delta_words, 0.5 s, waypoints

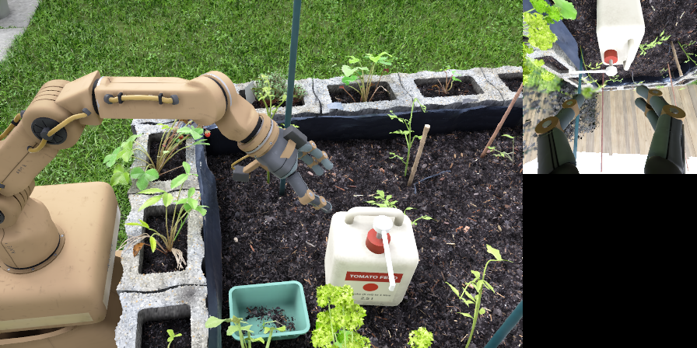R 93 512 482, 72 70 -3, 4 0 100, 67, tips 0 -41 122, 10 40 123, -10 40 123. Camera 1225, 0 71 70, 100 0 0

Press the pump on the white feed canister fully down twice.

done
